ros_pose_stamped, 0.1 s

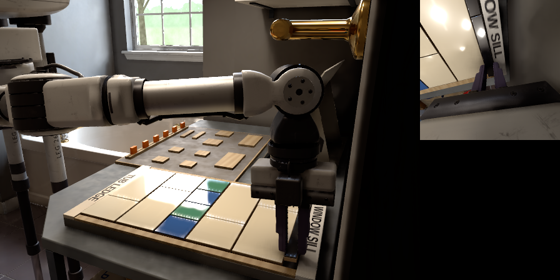R 926 69 49, 9 -4 -100, 97 23 8, 16. Base. Camera 1070 -339 339, -56 77 -30, 81 58 0
pose: {position: {x: 0.9260, y: 0.0686, z: 0.0490}, orientation: {x: 0.619, y: 0.784, z: 0.012, w: 0.048}}
gripper: {position: 0.0164}
base: {forward: 0.0000, left: 0.0000, turn_left: 0.000}

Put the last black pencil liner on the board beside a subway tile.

pose: {position: {x: 0.9259, y: 0.0685, z: 0.0455}, orientation: {x: 0.619, y: 0.784, z: 0.013, w: 0.048}}
gripper: {position: 0.0004}
base: {forward: -0.0001, left: 0.0000, turn_left: 0.000}
